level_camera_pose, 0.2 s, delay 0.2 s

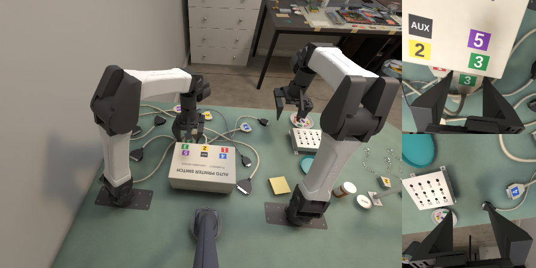R 350 518 452, 2 100 0, -100 2 9, 75. L -51 566 367, -2 98 -21, -100 0 9, 66. Camera 636, 0 81 59, 100 0 0
R588630363502600500400502509075 L487642342498598479400500509066

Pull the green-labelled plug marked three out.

L488642342499598478400501509043
